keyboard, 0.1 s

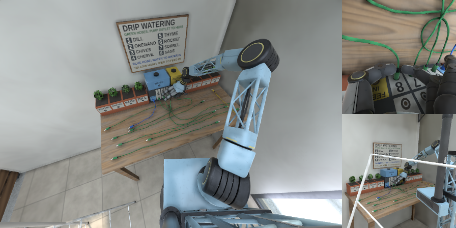R 31 769 764, -38 92 0, -83 -34 -43, 10, tips 0 -18 158, 30 116 164, 0 15 159, -30 116 164. Base. Head -2 54. Camera 1605, 0 81 59, 100 0 0

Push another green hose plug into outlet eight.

> d3 r1 s5 z8 thumb 0 1 0 index 0 1 -1 middle 0 -1 0
